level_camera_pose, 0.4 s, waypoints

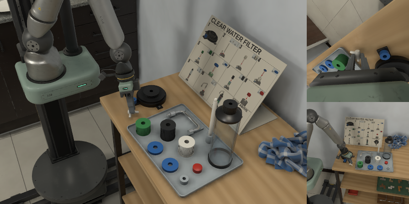R -83 865 967, 15 95 -28, 3 28 96, 16. Base. Camera 906, 0 65 76, 100 0 0
R479716492515595472503528596016 B500500500

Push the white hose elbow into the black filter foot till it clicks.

R479720493517594472503528596013
